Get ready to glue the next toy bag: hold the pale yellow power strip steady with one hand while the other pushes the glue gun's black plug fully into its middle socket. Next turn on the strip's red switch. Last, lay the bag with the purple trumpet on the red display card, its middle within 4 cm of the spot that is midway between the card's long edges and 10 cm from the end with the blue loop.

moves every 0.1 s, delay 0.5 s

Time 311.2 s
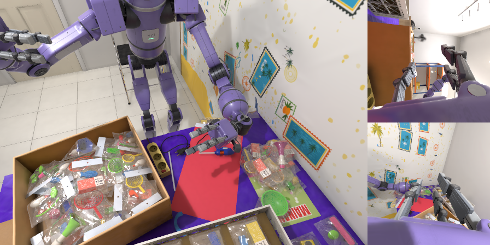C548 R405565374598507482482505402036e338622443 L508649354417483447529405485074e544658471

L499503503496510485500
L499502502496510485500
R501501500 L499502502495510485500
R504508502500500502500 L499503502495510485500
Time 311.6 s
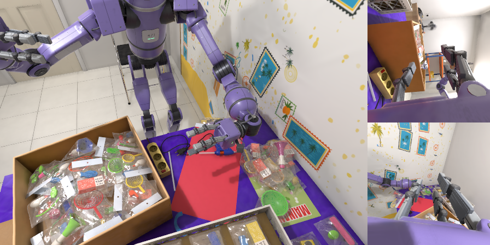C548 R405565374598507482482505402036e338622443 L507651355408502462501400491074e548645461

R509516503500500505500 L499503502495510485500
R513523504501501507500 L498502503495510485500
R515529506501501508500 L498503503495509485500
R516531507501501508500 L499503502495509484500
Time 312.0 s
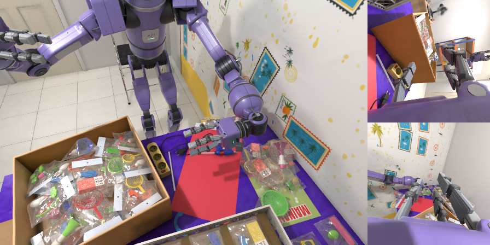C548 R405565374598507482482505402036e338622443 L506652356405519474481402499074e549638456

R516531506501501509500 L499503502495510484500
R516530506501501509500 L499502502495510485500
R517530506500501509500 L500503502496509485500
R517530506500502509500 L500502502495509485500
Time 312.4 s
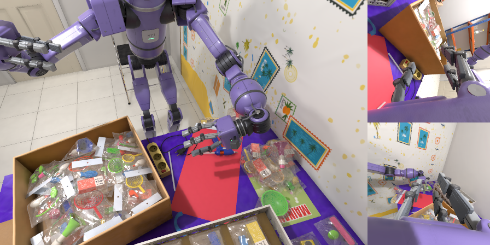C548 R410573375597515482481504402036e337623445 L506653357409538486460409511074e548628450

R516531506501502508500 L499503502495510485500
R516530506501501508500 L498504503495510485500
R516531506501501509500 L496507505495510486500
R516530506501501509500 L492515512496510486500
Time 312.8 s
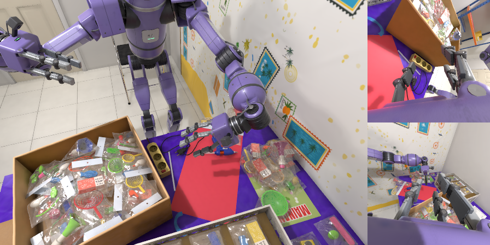C548 R418588379594529480478502402036e335625450 L505655358420560495441424526074e547620445

R516530506501501509500 L487523518496510486500
R516530506500501508500 L486526520496511486500
R516531506500502508500 L487526520496511486500
R516530506501502509500 L487526518496511486500
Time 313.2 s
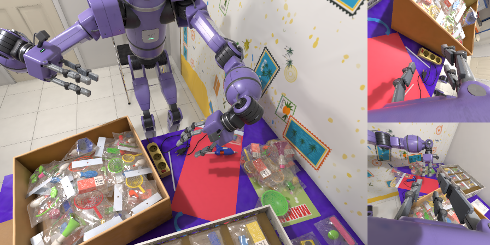C548 R424600381589540478476501403036e334626452 L505656359434575500431439540074e546616443

R516530506501501509500e500493495 L488526518496511486500e498511503
R516530506501501508500 L489526517496511486500
R516530506501501508500 L490527517496511486500
R515530506500501509500 L490526516496511487500
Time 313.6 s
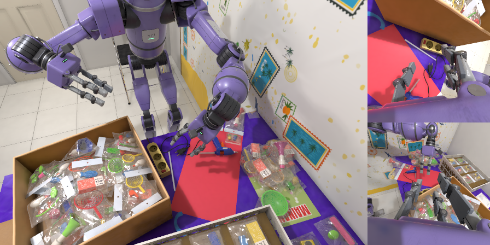C548 R432614384583551477474498403036e333624454 L499666367452588504428458555074e548619445

R515529506500502509500 L490525516497511487500
R514526506501502507500 L492522514497510488500
R511521504501501506500 L494519511497508490500
R509516503500500505500 L496515509498506493500
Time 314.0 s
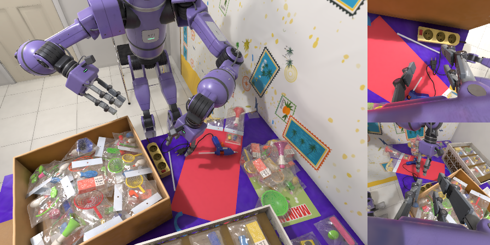C548 R440629387574563476473496404036e333619451 L494679376477597504432481571074e548624447

R506511503500500503500 L497510506499505495500
R503506502 L498504503
L499501501500501499500
hold
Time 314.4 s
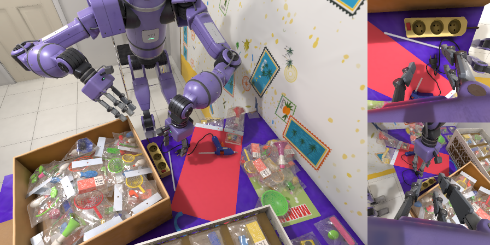C548 R445640389566571475471494404036e334617447 L490688381493600501440495580074e546626447

hold
L500506504
R500500500 L501514508500501500500
L502522508
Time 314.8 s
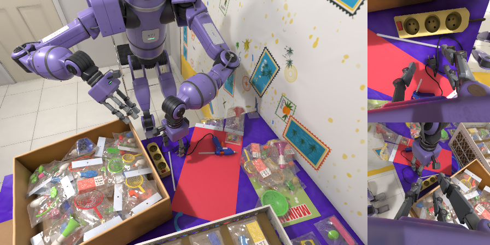C548 R448644390563573475471492405036e336617444 L489692383500600500445500583074e545627447

L502526505500501500500
L501523503
L500517501
L500511500
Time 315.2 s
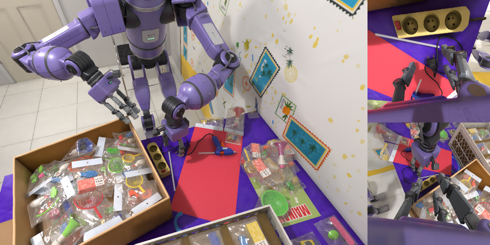C548 R448644390563573475471493404036e336617444 L489694385500600500445500584074e545628447

L500507500
L500503500
hold
hold
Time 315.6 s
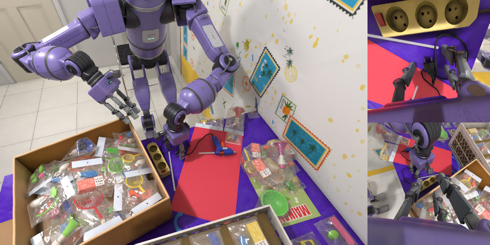C548 R448644390563573475471493404036e336617444 L490704386500600500446500584074e545632450

hold
L500500500500500500460
L500500500500500500460
L500500500500500500460
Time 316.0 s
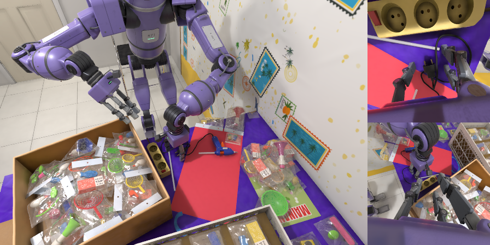C548 R448644390563573475471493404036e336617444 L490707386500600500446500584074e544634450

hold
hold
L500500500500500500460
L500500500500500500460
L500500500500500500464
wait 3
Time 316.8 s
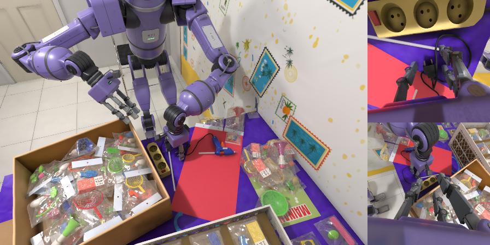C548 R448644390563573475471493404036e336617444 L490707386500600500446500584055e544634450

hold
hold
hold
R502501500 L500487500
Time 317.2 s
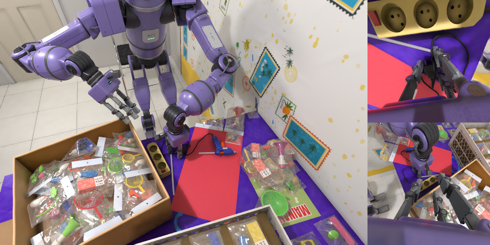C548 R448644390563573475471493404036e336617444 L490707387500600500446500584032e544634450

R504502500 L500473500500499501500
R506502500499501500500 L501471499500493503500
R507503500 L502478500500487504500
R508503500 L503485500500484505500
R508503500 L502490499500483506500
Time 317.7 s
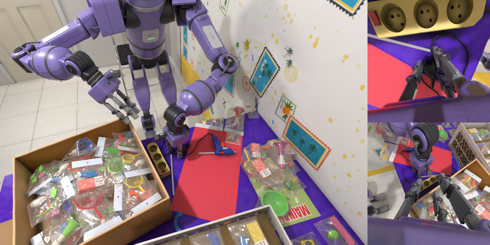C548 R448644390563573475471493404036e336617444 L490706387500600500446500584031e544634450

R507503500499500499500 L502493499500483506500
R507503500 L503494500500483506500
R507503500 L503495500500482506500
R508503499499501500500 L503495500500482506500
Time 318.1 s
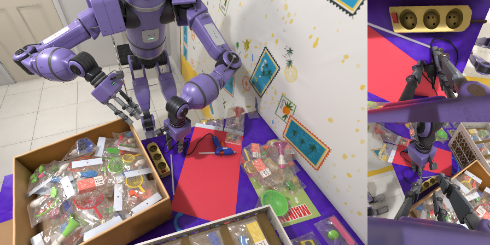C548 R451645390563573474471492405036e338619442 L491694387495600499433497574031e549630451

R508504499 L503496500500483506500
R508503500 L502496499500483506500
R507503501499500499500 L502497500500483506500e505510511
R507502500 L503496500500483506500
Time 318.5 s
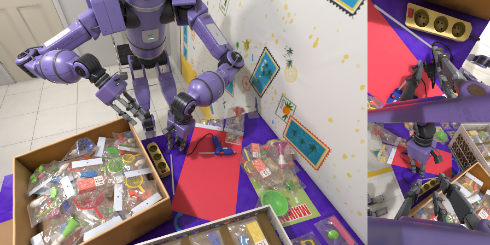C548 R454647390564572473471491405036e340621441 L492692386487599497418491557031e552631454

R507503500 L503496500500483506500
R508503500 L503496499501483506500
R507503500499501500500 L502497499501484507500
R507503500 L502496500501484507500
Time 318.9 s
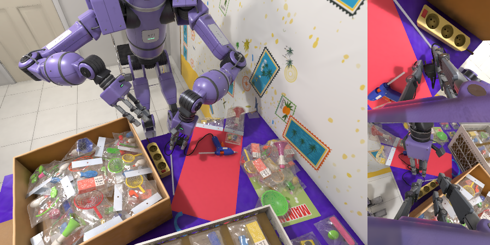C548 R458648389564571472470490405036e343624439 L493690386478597491406482530031e556635459

R507503500 L503496500502483507500
R508503500499500499500 L503497500502483508500
R508503500 L502497499502484508500
R508503500 L502497499502484508500
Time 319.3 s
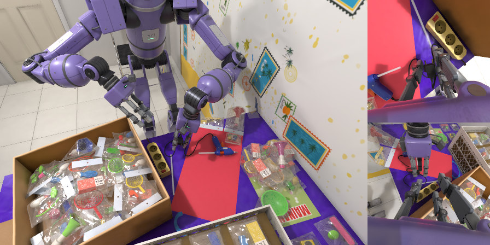C548 R461649389564571471469489405036e345626437 L494688386473595486404474507031e558637463

R507503499 L502497500503485509500
R507503500499500500500 L503498500503485509500
R507503500499501499500 L503497499503485509500
R507503500 L503497500504485510500
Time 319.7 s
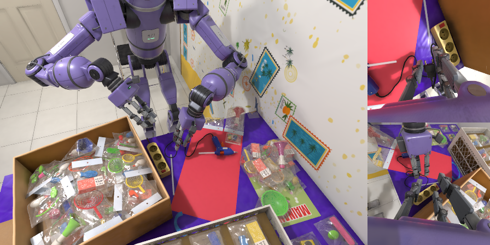C548 R464651389565570470469488406036e348629436 L495686386465592480410461479031e561641469

R507503500 L503497500504485511500
R508503500499500500500 L502497499504486510500
R508503500 L502498499504486510500
R507503500499500499500 L502497500504486511500
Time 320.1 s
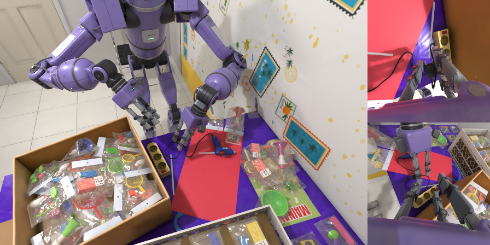C548 R467652389565570469469488406036e350631434 L496685386459588476422453460031e562644473

R507503500 L502498500504486512500
R507503500 L502498500504487512500
R508503499499501500500 L503498499504487512500
R508503500 L503498499505488512500
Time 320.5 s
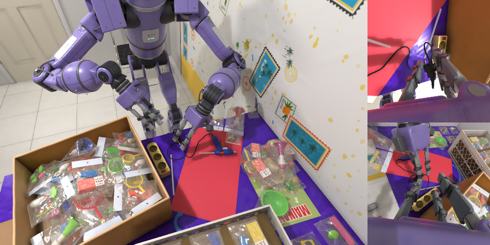C548 R471653389565569468468487406036e353634433 L498684385451582471441445441031e562648478

R508503501 L502498500505488513500
R507503500499500499500 L502498500504488513500
R507503500 L503498500504488513500
R507503500 L503498499505488513500
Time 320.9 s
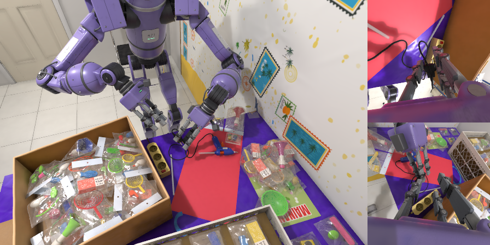C548 R474655389566568468468487406036e356637433 L499683385444575465466440427031e562652484

R508503499499500500500 L502498499505488513500
R508503500 L502498499505488512500
R507502500 L503498500504488512500
R507503500499501499500 L503498500504488513500
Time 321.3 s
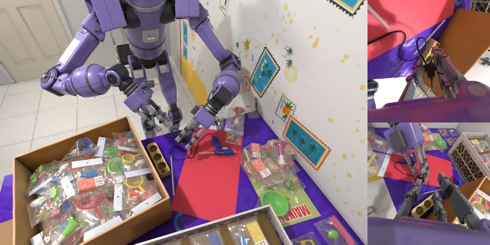C548 R477656389566567466467486407036e359639432 L500682385437566459492442419031e561657490

R507503500 L502499500505488514500e488514515
R507503500 L502498499505488513500
R506502499 L502498499504489511500
R506503500499500500500 L503499499503491509500
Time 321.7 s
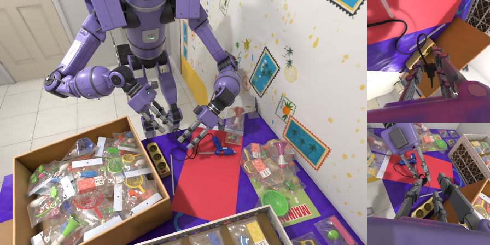C548 R481658389566567466467485407036e363642431 L501681385433555450521450416031e558662497

R505502501 L502499500502493507500
R503501500 L501499500501495505500
hold
hold
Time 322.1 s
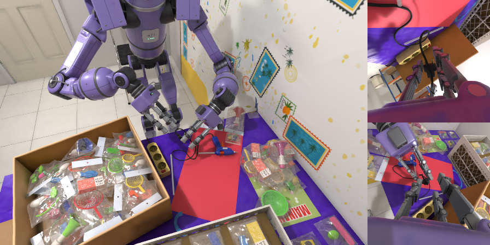C548 R484659389566566465466484407036e365644430 L502680384433546442545463419031e554667503

L500500500501500500500
hold
hold
R505505498499501500500
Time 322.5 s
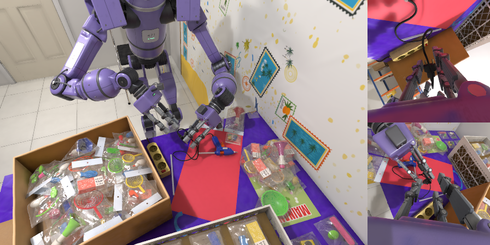C548 R486660389566566464466484407036e367645430 L503680385434542438554468422031e552669505

R511511496497502500500
R516516494496503500500
R518517492497503499500
R516514492498502499500
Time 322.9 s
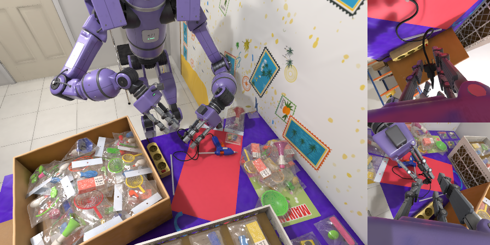C548 R486659389566566464466484407036e367645430 L503680385434543438554469422031e552669505

R511511494
R507507496
R504504497
R502502498
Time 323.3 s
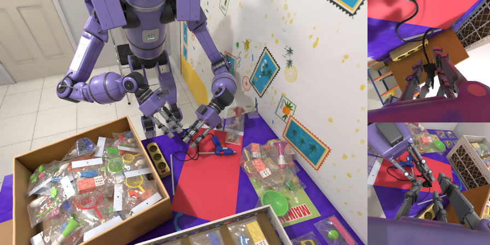C548 R491665387565564459463480409036e371650431 L503680385434543438554469422031e552669505

hold
hold
hold
R500500500500500500464
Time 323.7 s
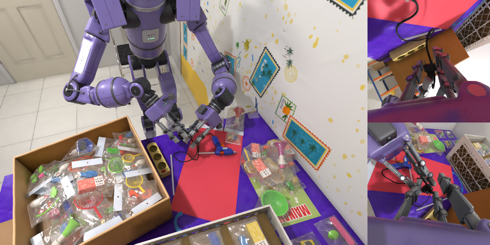C548 R495669384565563458462479410036e377653431 L503680385434543438554469422031e552669505

hold
hold
hold
hold
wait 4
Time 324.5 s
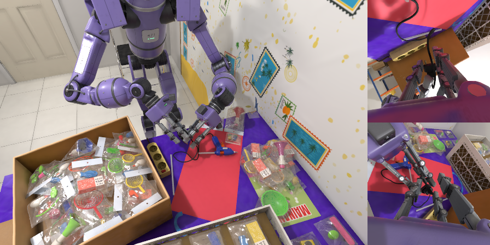C548 R496669384565563458462479410030e377654431 L503680385434543438554469422031e552669505

hold
hold
L500500499499500500521
hold
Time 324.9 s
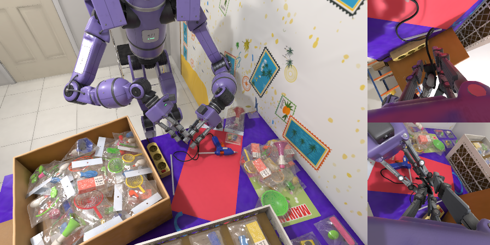C548 R496670384565563457462478410008e377654431 L503680385434543438554469421031e552669505

hold
L499500500500499501500
hold
hold
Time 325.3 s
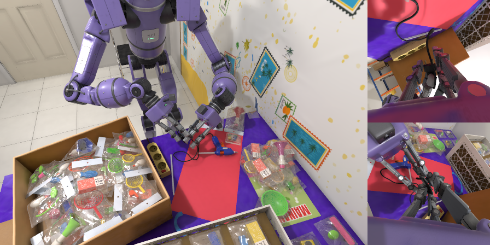C548 R496670384565563457462478410008e377654431 L503680385434543438553469421031e552669505

hold
hold
hold
hold
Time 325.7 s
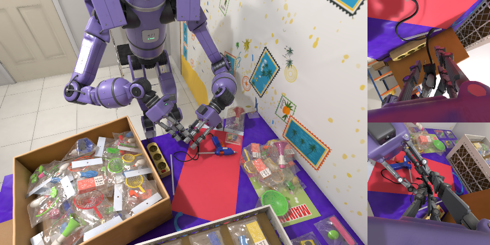C548 R496669384565563458462479410007e377654431 L503680385434542438554469422053e552669505

L501499501
L507496506
L514491513
L521486520
L525485523
L522486521
L517489516
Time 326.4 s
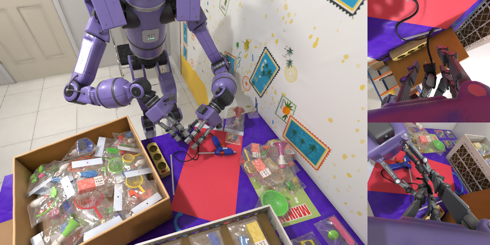C548 R496669384565563458462479410007e377654431 L504679386434542438554469422052e553669507

L509494508
hold
hold
hold
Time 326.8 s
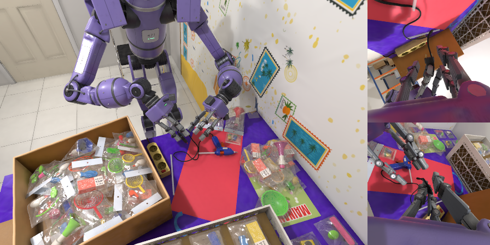C548 R496669384565563458462479410007e377654431 L514673395434542437554469422052e559666515

hold
R495501499501504502500 L500500500500500500460
R491502497503509504500 L499500499500500500460
R487504496505513506500 L494501492501502501460
R485504495506515508500 L488502483503503503500
